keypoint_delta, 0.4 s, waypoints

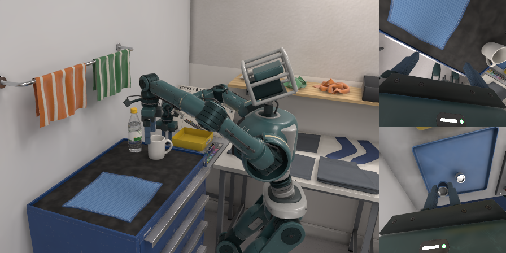R -108 884 1971, 0 100 -1, 93 -1 -36, 24. L -140 589 1370, 0 100 0, 7 0 100, 110. Base. Camera 973, 1 37 93, 100 -2 0

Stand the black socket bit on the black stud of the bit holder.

R649489558523499490478499508 L500500500 B500500500
